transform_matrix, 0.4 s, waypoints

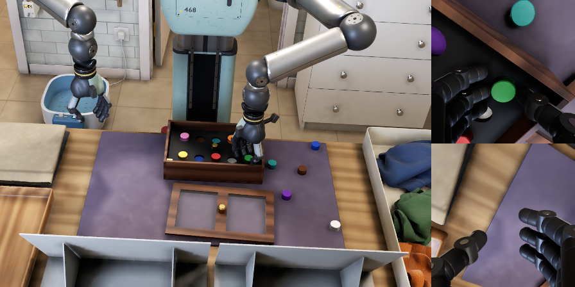R 396 -339 184, 0 0 -100, -50 87 0, 35, tips 0 -27 145, 23 26 147, 0 26 147, -23 25 147. L 429 136 75, -1 0 -100, 87 50 -1, 28, tips 0 24 145, 23 -25 146, 0 -22 146, -23 -25 147. Base. Camera 1822 -46 1314, -76 4 -65, 1 100 6
right matrix: -0.867 -0.498 0.004 0.396 -0.498 0.867 0.004 -0.339 -0.006 0.001 -1.000 0.184; gripper: 0.035; thumb: 0.000 -0.027 0.145; index: 0.023 0.026 0.147; middle: 0.000 0.026 0.147; ring: -0.023 0.025 0.147
left matrix: -0.497 0.868 -0.008 0.429 0.868 0.497 0.001 0.136 0.005 -0.007 -1.000 0.075; gripper: 0.028; thumb: 0.000 0.024 0.145; index: 0.023 -0.025 0.146; middle: 0.000 -0.022 0.146; ring: -0.023 -0.025 0.147
base: 0.000 0.000 0.000

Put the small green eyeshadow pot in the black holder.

right matrix: -0.867 -0.498 0.004 0.397 -0.498 0.867 0.002 -0.338 -0.005 0.000 -1.000 0.184; ring: -0.023 0.026 0.147
left matrix: -0.473 0.881 -0.010 0.429 0.881 0.473 0.003 0.140 0.007 -0.008 -1.000 0.102; gripper: 0.027; thumb: 0.000 0.021 0.145; index: 0.023 -0.024 0.146; middle: 0.000 -0.023 0.147
